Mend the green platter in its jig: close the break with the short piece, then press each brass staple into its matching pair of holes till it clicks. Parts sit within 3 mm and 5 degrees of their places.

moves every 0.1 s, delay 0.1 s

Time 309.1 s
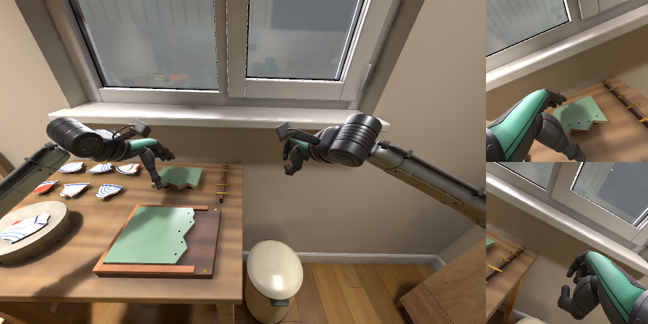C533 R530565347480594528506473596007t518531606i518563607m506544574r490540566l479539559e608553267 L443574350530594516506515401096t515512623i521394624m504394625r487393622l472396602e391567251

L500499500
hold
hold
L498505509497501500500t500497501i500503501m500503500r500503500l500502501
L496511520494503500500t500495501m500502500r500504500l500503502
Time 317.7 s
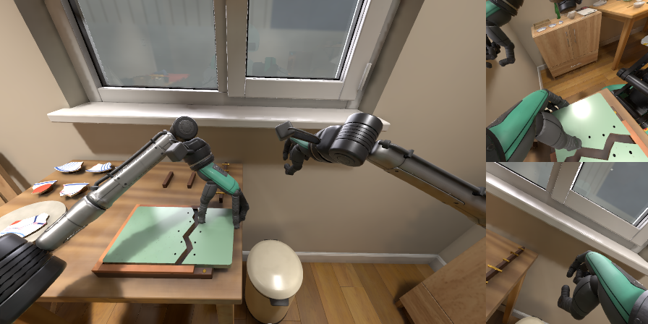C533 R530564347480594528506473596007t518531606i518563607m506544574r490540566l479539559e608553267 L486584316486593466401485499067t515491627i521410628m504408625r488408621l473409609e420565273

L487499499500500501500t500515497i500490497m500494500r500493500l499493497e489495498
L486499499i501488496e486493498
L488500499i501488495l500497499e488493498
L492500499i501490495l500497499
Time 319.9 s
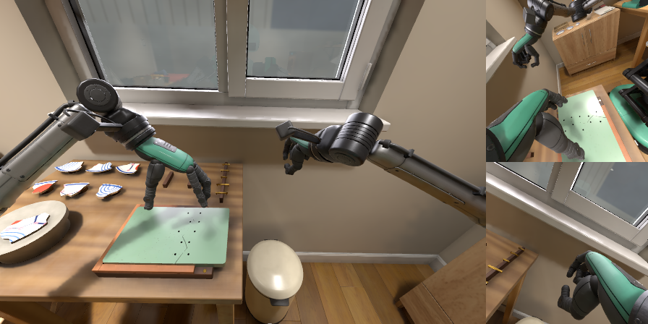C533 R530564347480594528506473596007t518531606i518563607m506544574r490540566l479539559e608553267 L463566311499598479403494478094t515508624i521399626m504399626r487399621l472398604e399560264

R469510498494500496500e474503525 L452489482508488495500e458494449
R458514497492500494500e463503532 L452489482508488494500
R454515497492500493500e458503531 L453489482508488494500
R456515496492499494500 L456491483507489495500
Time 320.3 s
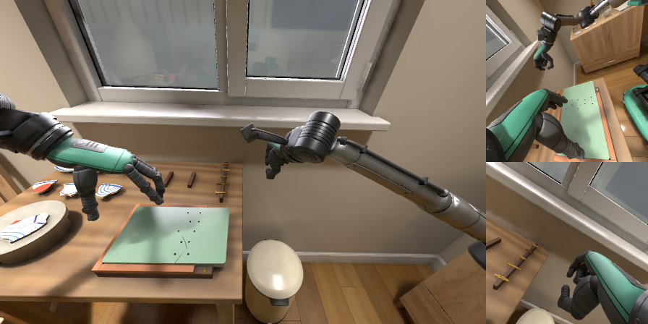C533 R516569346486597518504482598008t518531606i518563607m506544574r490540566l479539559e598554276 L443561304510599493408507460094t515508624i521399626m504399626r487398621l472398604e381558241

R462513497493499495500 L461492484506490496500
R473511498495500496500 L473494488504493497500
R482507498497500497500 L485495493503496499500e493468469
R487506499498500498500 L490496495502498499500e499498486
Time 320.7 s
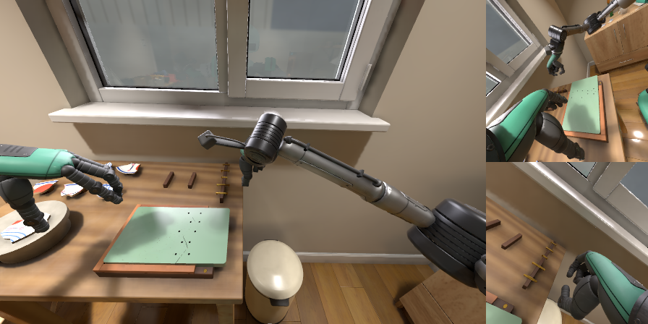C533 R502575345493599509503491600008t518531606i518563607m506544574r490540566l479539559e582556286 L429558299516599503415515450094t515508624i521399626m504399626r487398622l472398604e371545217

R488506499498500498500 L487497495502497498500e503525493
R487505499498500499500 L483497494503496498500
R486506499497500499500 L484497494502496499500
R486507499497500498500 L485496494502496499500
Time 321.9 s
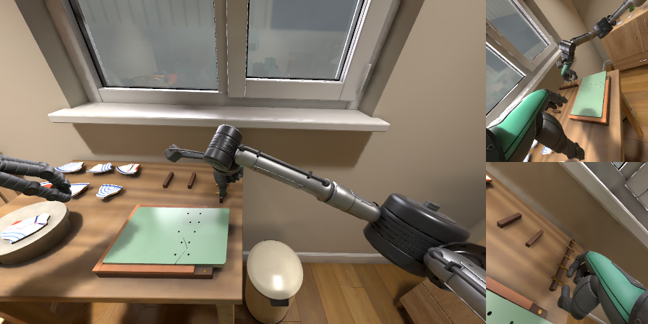C533 R488585343500600500501500600008t518531606i518563607m506544574r490540566l479539559e566557290 L414554293521597516424526441094t515508624i521399626m504399626r487398622l472398604e377565209

hold
R500500500
R499502501
R498504502
R497504502
R497504501
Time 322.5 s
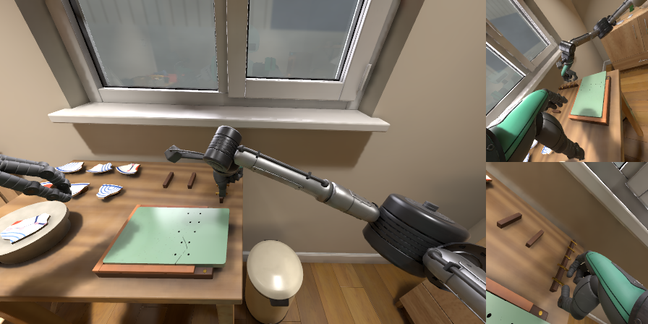C533 R487585344500600500501500600008t518531606i518563607m506544574r490540566l479539559e565558290 L414554293521597516424526441094t515508624i521399626m504399626r487398622l472398604e377565209

R498505501
R498505502
R499505502
R499505500
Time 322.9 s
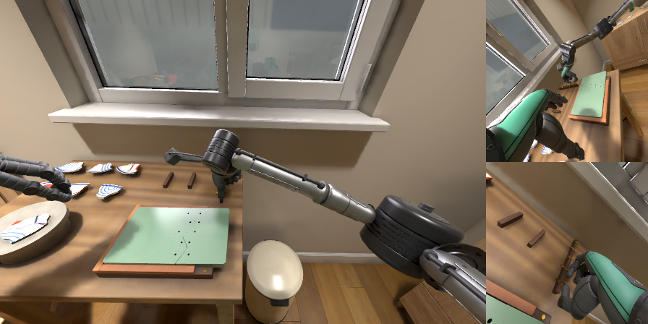C533 R486587345500600500501500600008t518531606i518563607m506544574r490540566l479539559e564558290 L414554293521597516424526441094t515508624i521399626m504399626r487398622l472398604e377565209

R500505499
R500505500
R500506500e502500501
R500506500
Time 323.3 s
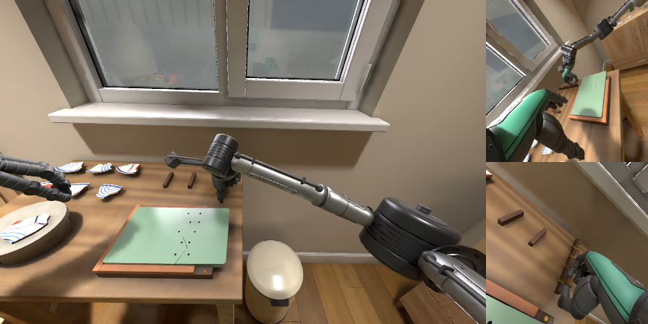C533 R486590345500600500501500600008t518531606i518563607m506544574r490540566l479539559e564559289 L414554293521597516424526441094t515508624i521399626m504399626r487398622l472398604e377565209

R500505500
R500504500
R500506499
R500499500
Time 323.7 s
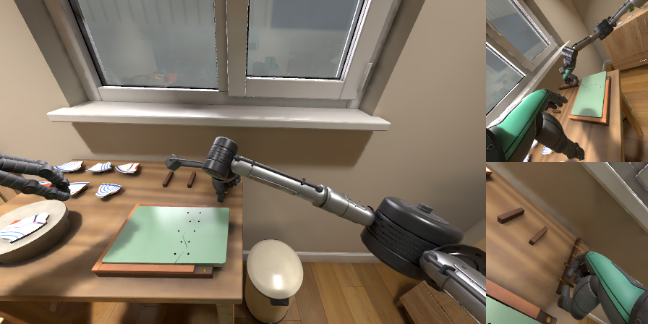C533 R486591345500600501501499600007t518531606i518563607m506544574r490540566l479539559e565559289 L414554293521597516424526441094t515508624i521399626m504399626r487398622l472398604e376565209

Ri500500501
hold
R501500499
hold
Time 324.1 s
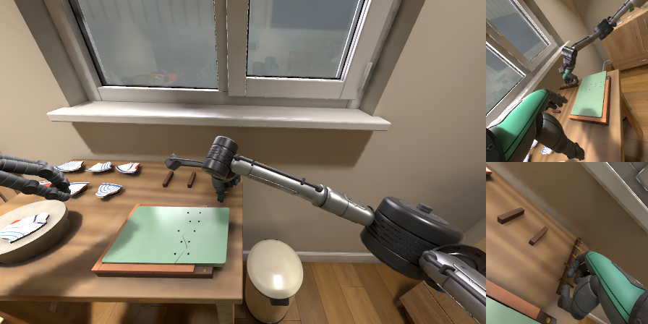C533 R486591345500600500501500600007t518531606i518563608m506544574r490540566l479539559e564559289 L414554293521597516424526441094t515508624i521399626m504399626r487398622l472398604e377565208

hold
R500501500
R500502500499501501500t500502500i500497500
Rt500505500i500495500
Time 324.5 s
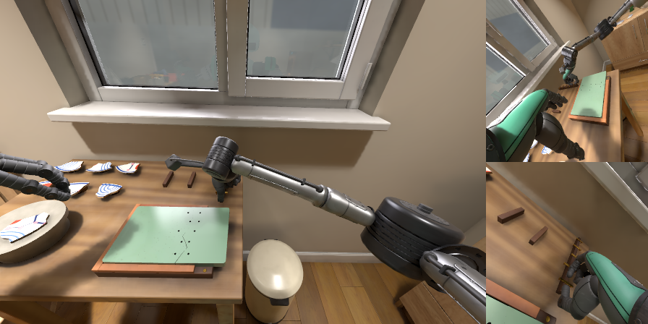C533 R486591345500600500502500600007t518531606i518563607m506544574r490540566l479539559e565559289 L414554293521597516424526441094t515508624i521399626m504399626r487398622l472398604e376565209

hold
Ri500496500
Ri500496500
Rt500501500i500496501
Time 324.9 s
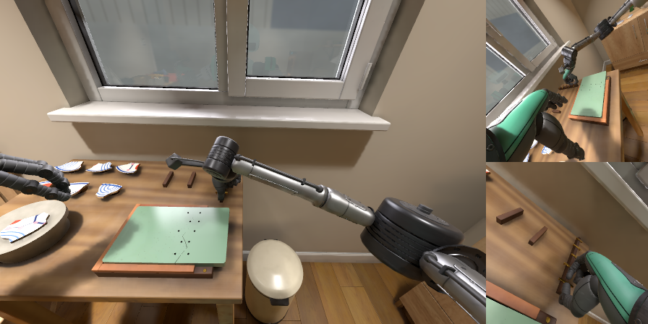C533 R486591345499600500502500600000t518536606i518558607m506543574r490540566l479539559e565559289 L414554293521597516424526441094t515508624i521399626m504399626r487398622l472398604e376565209

Rt500502500i500496501
Rt500503500i500496501
Rt500503500i501496500
Rt500499500i500499500
R500502499t500501498i500498498m500500499r500500499l500500499
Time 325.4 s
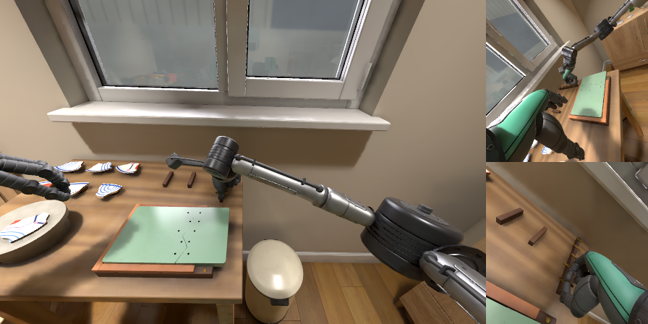C533 R486591345499600500502500600000t518538607i519554608m506543574r490540566l479539559e565559289 L414554293521597516424526441094t515508624i521399626m504399626r487398622l472398604e376565209

Rt500503498i500497498m500500497r500500497l500500497
Rm500500497
Ri501496499m500500497r500500497l500500497
Rt501504498m500500497r500500497
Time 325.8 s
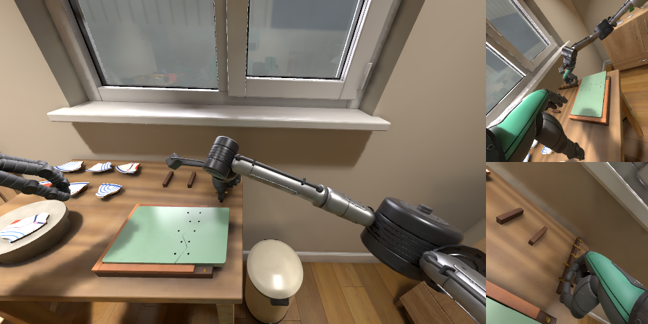C533 R486591345499600500502500600000t518537606i519554607m506544571r490540563l479540557e565559289 L414554293521597516424526441094t515508624i521399626m504399626r487398622l472398604e376565209

Ri501496498m500500497r500500497l501501498
Rt500505498m500500497r500500497l501501498
hold
R500498499m500500497r500501497l500500498
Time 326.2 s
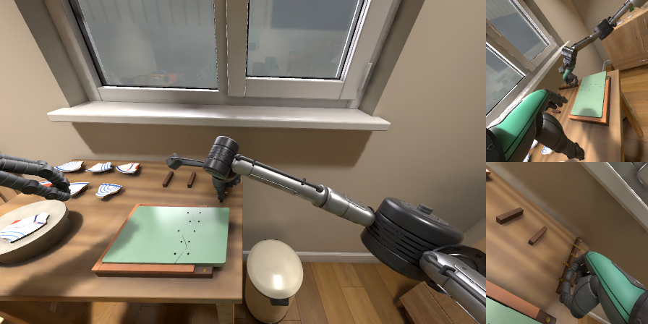C533 R486591345499600500502500600000t518537606i519554607m506544568r490540560l479540554e565559289 L414554293521597516424526441094t515508624i521399626m504399626r487398622l472398604e376565209

R499493499
R497485496500500501500m500500497l500501498
R494479490500500503500
R489480479500501505500m500501498r499501499l500501499
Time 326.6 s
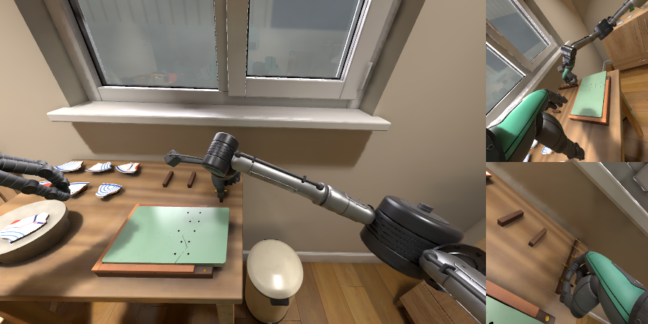C533 R486588344499600500502501600000t518538606i519554608m506544564r490541557l479541552e564558290 L414554293521597516424526441094t515508624i521399626m504399626r487398622l472398604e376565208

R483484471500501506500
R479491466
R479496466500500500500r500502499e485500502
R482500471500500498500e484497502
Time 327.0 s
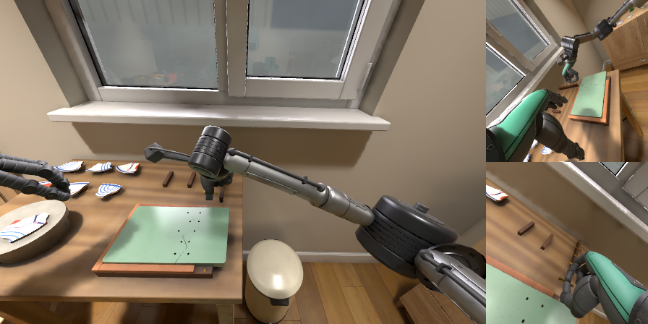C533 R478581333492600500503500600000t518538606i519554608m506545563r490542556l478542551e562559290 L414554293521597516424526441094t515508624i521399626m504399626r487398622l472398604e376565209

R486503479500500497500e487493503
R492505487e493492503
R497507495e499495502
R499506499e501498500
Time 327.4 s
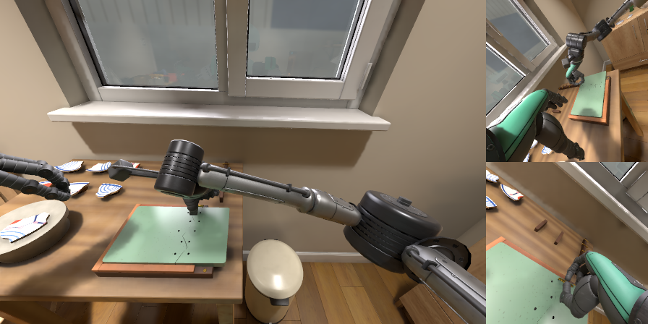C533 R473583323495600500503500600000t518538606i519554608m506545563r490543556l478542551e557557291 L414554293521597516424526441094t515508624i521399626m504399626r487398622l472398604e377565209

R500505500
R501504500
R501504500
R500504500
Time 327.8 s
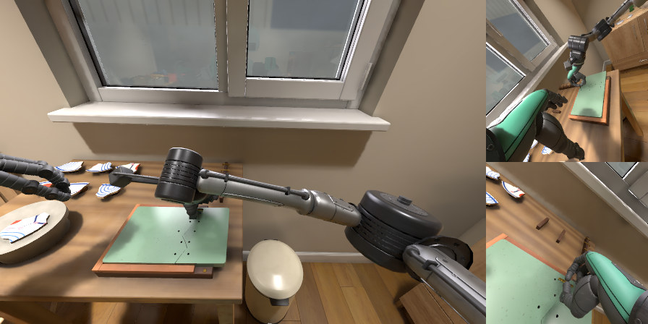C533 R472585323495600500503500600000t518538606i519554608m506545563r490543556l478542551e557557291 L414554293521597516424526441094t515508624i521399626m504399626r487398622l472398604e376565209

R500504500
hold
hold
hold
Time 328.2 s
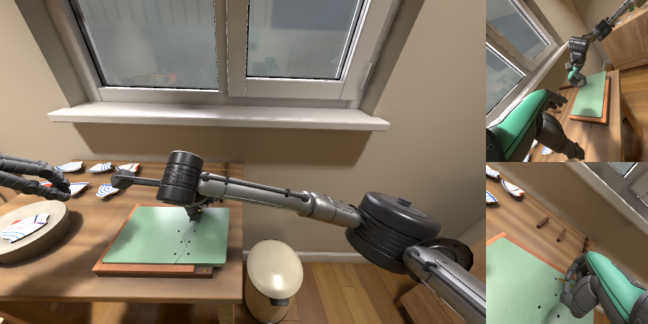C533 R472586323495600500503500600000t518538606i519554608m506545563r490543556l478542551e557557291 L414554293521597516424526441094t515508624i521399626m504399626r487398622l472398604e376565209

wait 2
R499501499
R498501499
R497501500
hold
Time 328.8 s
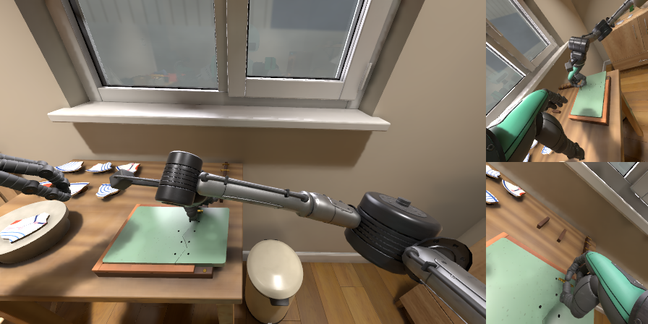C533 R472586323495600500503500600000t518538606i519554608m506545563r490543556l478542551e557557291 L414554293521597516424526441094t515508624i521399626m504399626r487398622l472398604e376565209

R498501500
R498501499
hold
R499501500
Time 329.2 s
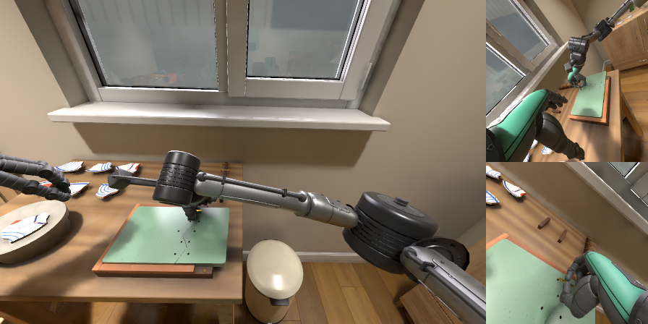C533 R471586323495600500503500600000t518538606i519554608m506545563r490543556l478542551e556557291 L414554293521597516424526441094t515508624i521399626m504399626r487398622l472398604e376565209

R500501500
R500501500
R500502500
hold
